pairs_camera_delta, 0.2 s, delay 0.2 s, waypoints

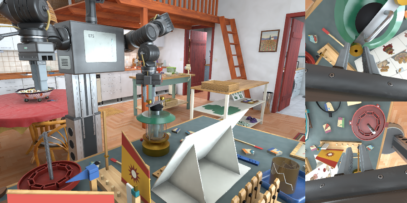R -324 -45 553, 1 97 24, -83 -13 54, 15. L -16 -9 882, 0 97 24, 99 3 -14, 27. Base. Camera 490, 0 -97 -24

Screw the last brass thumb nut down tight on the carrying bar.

R: position x=+0 y=+0 z=+0 rotation rx=+0.2 ry=-0.1 rz=-0.1 | L: position x=+0 y=+2 z=+1 rotation rx=-0.1 ry=+39.7 rz=+9.9 grip=-6 | base forward=+0 left=+0 turn_left=+0.0
